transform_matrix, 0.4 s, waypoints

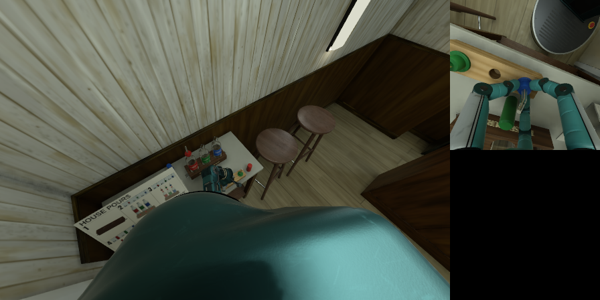R 363 -148 847, 0 0 -100, -4 100 0, 20, tips 0 -19 150, 15 9 150, -15 9 150. Base. Camera 92 -28 1715, 47 -22 -85, -41 -91 0
matrix: -0.999 -0.043 0.002 0.363 -0.043 0.999 -0.001 -0.148 -0.002 -0.001 -1.000 0.847; gripper: 0.020; thumb: 0.000 -0.019 0.150; index: 0.015 0.009 0.150; middle: -0.015 0.009 0.150
base: 0.000 0.000 0.000

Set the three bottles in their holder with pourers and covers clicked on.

matrix: -0.999 -0.044 0.002 0.363 -0.044 0.999 -0.002 -0.148 -0.002 -0.002 -1.000 0.875; gripper: 0.005; thumb: 0.000 -0.012 0.148; index: 0.005 0.003 0.146; middle: -0.005 0.003 0.146
